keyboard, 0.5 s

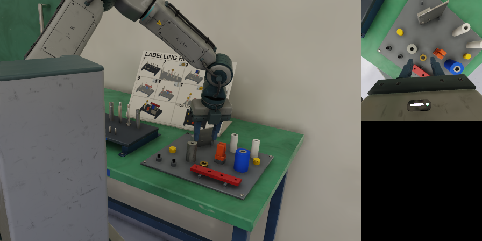R 96 395 911, -6 96 28, 98 0 22, 46. Base. Camera 497, 2 36 93, 100 -5 0

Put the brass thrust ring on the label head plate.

> d1 f8 e6
